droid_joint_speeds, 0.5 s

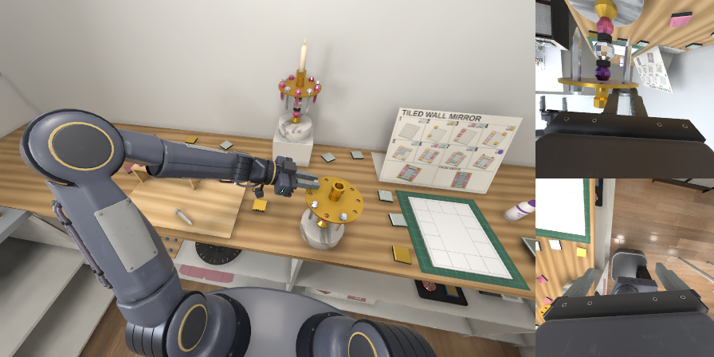R joints -3 -32 -27 87 -35 110 41, 117 -484 1192, 0 0 -100, -98 -21 0, 110. L joints -2 27 16 114 76 39 50, 433 -73 1064, 16 -93 -31, 98 17 0, 19. Torso joints 493. Base. Head 8 49. Camera 48 10 1504, 65 9 -75, 14 -99 0

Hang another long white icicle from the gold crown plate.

[0.00, 0.00, 0.00, 0.00, 0.00, 0.00, 0.00, 0.00, -0.02, -0.05, -0.01, -0.02, -0.05, 0.01, 0.10, 0.70, 0.000, 0.000, 0.000, 0.000, 0.00, 0.00]
